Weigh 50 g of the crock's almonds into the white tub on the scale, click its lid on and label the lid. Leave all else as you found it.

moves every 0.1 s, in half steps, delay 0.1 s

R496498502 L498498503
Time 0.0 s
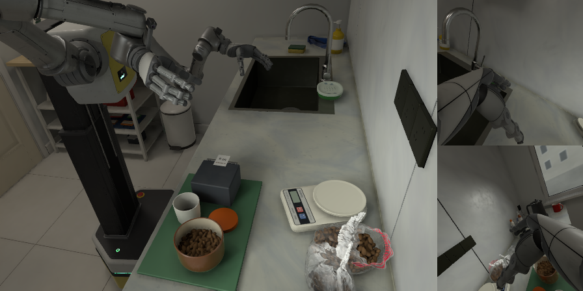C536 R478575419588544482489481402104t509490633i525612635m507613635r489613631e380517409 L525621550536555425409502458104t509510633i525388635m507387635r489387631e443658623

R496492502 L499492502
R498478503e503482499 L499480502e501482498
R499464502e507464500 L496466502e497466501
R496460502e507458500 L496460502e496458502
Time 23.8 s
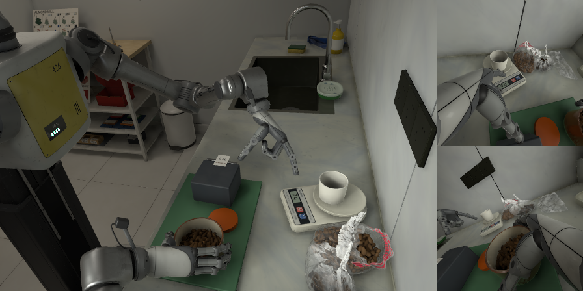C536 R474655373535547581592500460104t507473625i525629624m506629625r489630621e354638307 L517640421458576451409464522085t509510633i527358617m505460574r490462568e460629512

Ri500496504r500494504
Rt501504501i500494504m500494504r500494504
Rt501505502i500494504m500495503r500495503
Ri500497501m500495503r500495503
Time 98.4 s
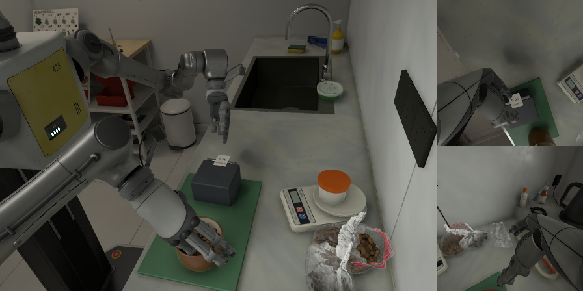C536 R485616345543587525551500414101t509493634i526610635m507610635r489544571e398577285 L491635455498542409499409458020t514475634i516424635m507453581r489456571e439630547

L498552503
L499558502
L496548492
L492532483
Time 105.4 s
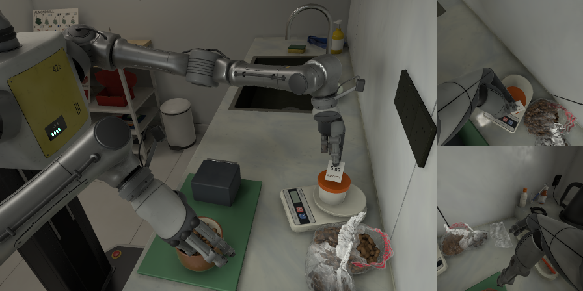C536 R485616345543587525551500414101t509493634i526610635m507610635r489544571e398577285 L564634411488568427461429441000t517457634i518446635m507452567r488453560e480588475

L497514501522506493500t505484495
L497520501530508491500t505484495
L496518499535506487500t505484494
L494514501534504481500t505485494
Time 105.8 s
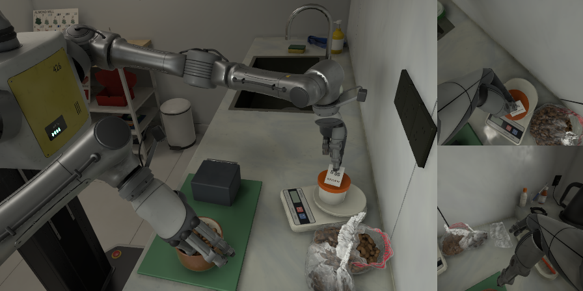C536 R485616345543587525551500414101t509493634i526610635m507610635r489544571e398577285 L565638411489580441455443431000t517457634i518446635m507452567r488453560e479585468

L494508501533502479500t505485494
L491506499531500478500t505485494
L489504498533500476500t505485494
L489504498531500475500t505485495e492512480
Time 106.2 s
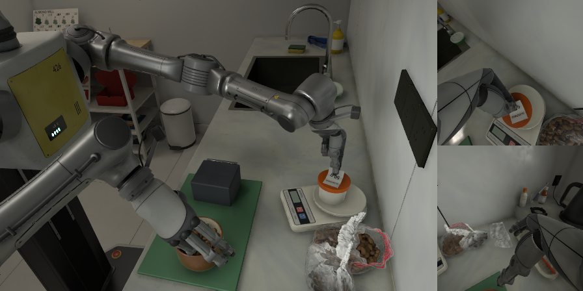C536 R485616345543587525551500414101t509493634i526610635m507610635r489544571e398577285 L565641411502593463447469421000t517457634i518446635m507452567r488453560e477588464

L491504496530500477500t505485495e489508473
L491504496529500478500t505485495e487508465
L492504495525500480500t505484494
L492504497521500483500t505485494
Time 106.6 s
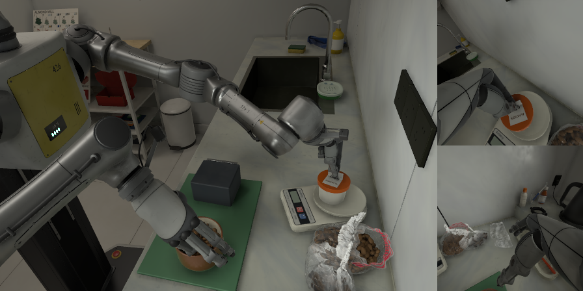C536 R485617345543587525551500414101t509493634i526610635m507610635r489544571e398577285 L564642410518597484444497417000t517457634i518446635m507452567r488453560e475591460

L492506497519500486500t505485494
L496508499515498488500t505485495
L496510499510498492500t505484495
R501498503 Lt505485495
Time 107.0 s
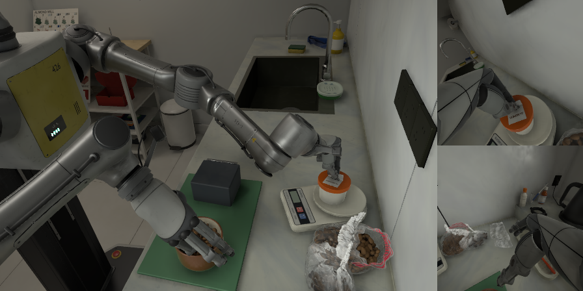C536 R485616345543587525551500414101t509493633i526610635m507610635r489544571e398577286 L564642410528596496445513417000t517457634i518446635m507452567r488453560e473592455

Lt505485495
Lt505486495
Lt505486495
Lt501500500i500497501
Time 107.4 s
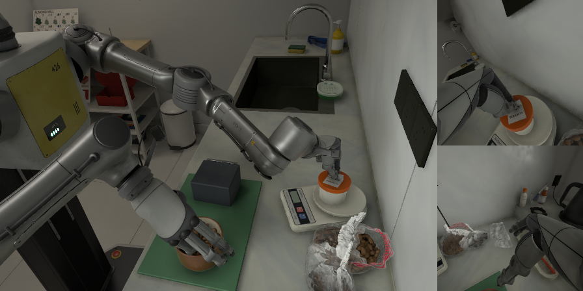C536 R485616345543587525551500414101t509493634i526610635m507610635r489544571e399577286 L564642410529596498445515418000t517456634i518445635m507452567r488453560e472593453

hold
hold
Li499497501
hold
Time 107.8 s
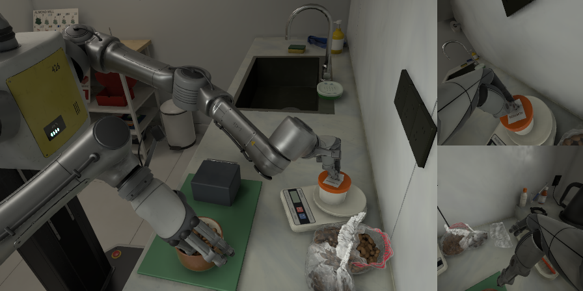C536 R485616345543587525551500414101t509493634i526610635m507610635r489544571e399577286 L564642409529596498445515418000t518456634i518442636m507452567r488453560e472593453

Li499497500
hold
Li500497501
hold
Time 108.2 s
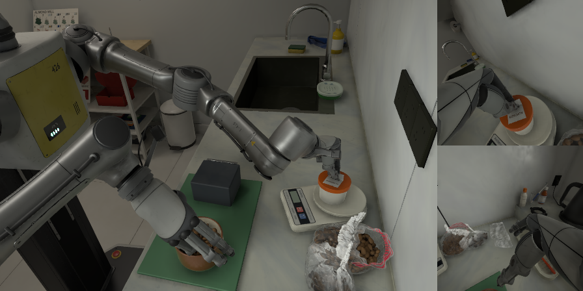C536 R485616345543587525551500414101t509493634i526610635m507610635r489544571e399577286 L564643409529596498445515418000t518456634i517442636m507452567r488453560e472593453

hold
hold
hold
Li499497500
hold
